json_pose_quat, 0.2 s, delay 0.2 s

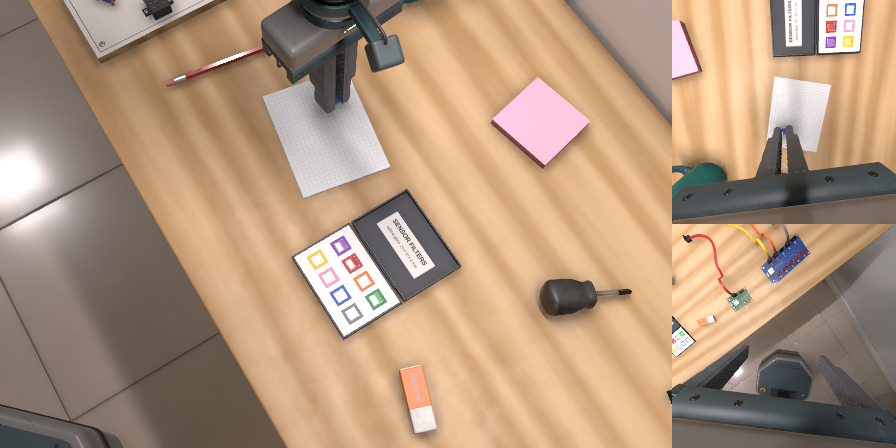R 595 95 1041, 0 0 -100, 0 -100 0, 128. L 452 666 841, 0 0 -100, -63 -78 0, 9. Camera 540 273 1561, -7 33 -94, 97 23 1
{"right": {"position": [0.595, 0.095, 1.041], "rotation": [0.001, 1.000, 0.000, -0.001], "gripper": 0.128}, "left": {"position": [0.452, 0.666, 0.841], "rotation": [0.002, 0.943, -0.334, 0.000], "gripper": 0.009}}

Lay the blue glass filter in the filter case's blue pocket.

{"right": {"position": [0.595, 0.094, 1.041], "rotation": [0.000, 1.000, 0.000, -0.001]}, "left": {"position": [0.476, 0.576, 0.860], "rotation": [0.001, 0.937, -0.350, -0.001], "gripper": 0.007}}
